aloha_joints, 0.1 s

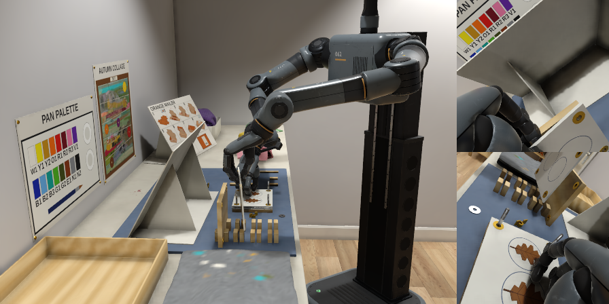R joints 52 39 -86 92 28 -36 57, 562 5 31, -2 4 -100, 81 58 1, 23, tips 17 19 107, 26 73 109, 6 44 75, -13 40 67. L joints 64 55 -69 73 86 -43 -3, 729 232 185, 0 -1 -100, -84 54 0, 0, tips 17 -39 123, 24 -54 125, 6 -53 124, -13 -51 121. Torso joints 736. Base. Camera 1276 1236 557, -44 -86 -26, -89 46 -2
[1.124, 0.958, -1.198, 1.279, 1.508, -0.745, -0.057, 0.00, 0.017, -0.039, 0.123, 0.024, -0.054, 0.125, 0.006, -0.053, 0.124, -0.013, -0.051, 0.121, 0.906, 0.685, -1.492, 1.612, 0.485, -0.633, 0.990, 0.24, 0.017, 0.019, 0.107, 0.026, 0.073, 0.109, 0.006, 0.044, 0.075, -0.013, 0.040, 0.067, 0.736, 0.000, 0.000, 0.000]

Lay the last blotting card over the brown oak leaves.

[1.124, 0.956, -1.198, 1.276, 1.510, -0.746, -0.059, 0.00, 0.022, -0.072, 0.106, 0.022, -0.031, 0.113, 0.006, -0.044, 0.120, -0.013, -0.045, 0.118, 0.906, 0.679, -1.493, 1.602, 0.487, -0.629, 0.988, 0.24, 0.017, 0.018, 0.107, 0.026, 0.073, 0.109, 0.006, 0.044, 0.075, -0.013, 0.040, 0.066, 0.736, 0.000, 0.000, 0.000]
